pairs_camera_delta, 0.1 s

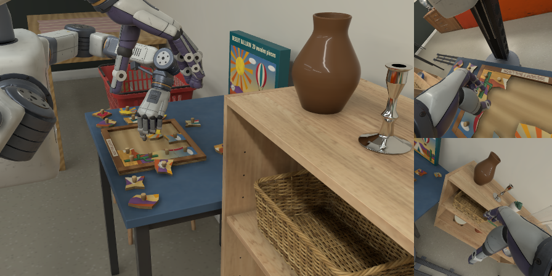R -79 -85 678, 0 91 42, 93 -15 34, 96, tips 15 -12 123, 21 106 124, 4 106 125, -13 107 122, -28 104 102. L -179 -14 1346, -7 84 54, 35 -48 80, 15, tips 15 -26 125, 15 -67 126, 6 -44 75, -10 -40 65, -21 -39 59. Camera 624, 0 -91 -42

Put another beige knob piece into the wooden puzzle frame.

R: position x=+0 y=+0 z=+0 rotation rx=+0.1 ry=+0.0 rz=+0.0 thumb thumb_x=+0 thumb_y=+0 thumb_z=+0 index index_x=+0 index_y=+0 index_z=+0 ring ring_x=+0 ring_y=+0 ring_z=+0 | L: position x=+27 y=+24 z=-52 rotation rx=+3.3 ry=+0.8 rz=+1.9 grip=+1 thumb thumb_x=+0 thumb_y=+0 thumb_z=+0 index index_x=-1 index_y=+0 index_z=+0 middle middle_x=+0 middle_y=+0 middle_z=+0 ring ring_x=+0 ring_y=+0 ring_z=+0 little little_x=+1 little_y=+0 little_z=+1
